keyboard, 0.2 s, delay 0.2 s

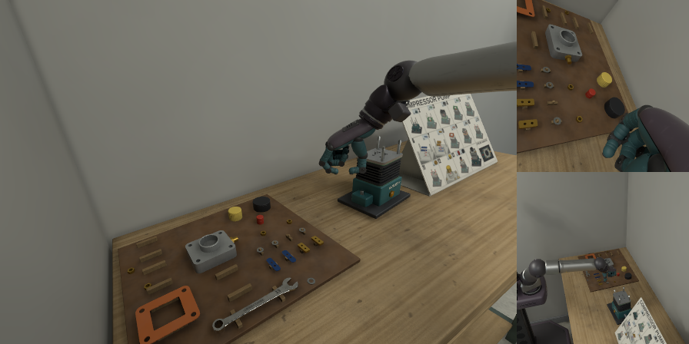R 182 267 558, 2 100 4, -97 1 24, 13, tips 17 26 106, 18 64 107, 6 43 74, -10 40 66, -21 39 59. Base. Camera 417, -3 40 92, 100 9 0

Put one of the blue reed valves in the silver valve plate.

> a27 f12 s23 q8 x3 thumb -1 3 0 index 1 -3 -1
